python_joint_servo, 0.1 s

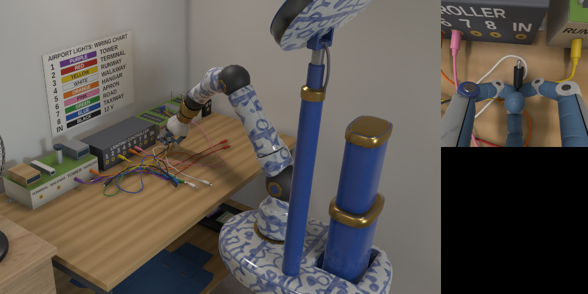R joints 4 33 -22 96 47 33 60, 640 -149 31, 49 5 -87, -37 -89 -26, 10, tips 0 -5 131, 11 9 132, 18 -10 95. Torso joints 393. Base. Camera -513 1217 960, 49 -74 -46, -82 -57 4
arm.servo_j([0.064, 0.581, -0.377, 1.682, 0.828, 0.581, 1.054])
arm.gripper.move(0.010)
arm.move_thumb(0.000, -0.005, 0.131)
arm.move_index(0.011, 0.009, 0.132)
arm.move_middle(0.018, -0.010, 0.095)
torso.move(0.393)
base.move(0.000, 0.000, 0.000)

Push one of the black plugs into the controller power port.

arm.servo_j([-0.008, 0.661, -0.455, 1.583, 0.769, 0.614, 1.236])
arm.gripper.move(0.000)
arm.move_thumb(0.000, -0.002, 0.127)
arm.move_index(0.008, 0.004, 0.129)
arm.move_middle(0.017, -0.010, 0.096)
